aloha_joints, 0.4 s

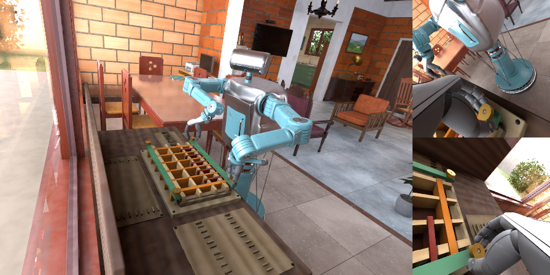R joints 107 -9 -100 92 76 -112 151, 449 34 70, 0 0 -100, 60 -80 0, 31, tips 16 24 124, 24 69 125, 6 69 125. L joints 104 70 -99 72 127 -97 -112, 451 447 71, 0 0 -100, 40 92 0, 31, tips 15 -24 125, 24 -70 126, 6 -70 126. Torso joints 206. Base. Camera 972 1068 586, -47 -79 -40, -88 46 13
[1.819, 1.220, -1.730, 1.249, 2.216, -1.696, -1.952, 0.32, 0.015, -0.024, 0.125, 0.024, -0.070, 0.126, 0.006, -0.070, 0.126, 1.862, -0.157, -1.749, 1.598, 1.332, -1.958, 2.636, 0.32, 0.016, 0.024, 0.124, 0.024, 0.069, 0.125, 0.006, 0.069, 0.125, 0.206, 0.000, 0.000, 0.000]

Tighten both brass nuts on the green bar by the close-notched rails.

[1.797, 1.521, -1.688, 1.598, 2.167, -1.178, -1.205, 0.36, 0.015, -0.022, 0.125, 0.024, -0.071, 0.125, 0.006, -0.072, 0.126, 1.895, 0.089, -1.781, 1.989, 0.999, -1.620, 2.017, 0.35, 0.016, 0.023, 0.124, 0.024, 0.070, 0.125, 0.006, 0.071, 0.125, 0.207, 0.000, 0.000, 0.000]
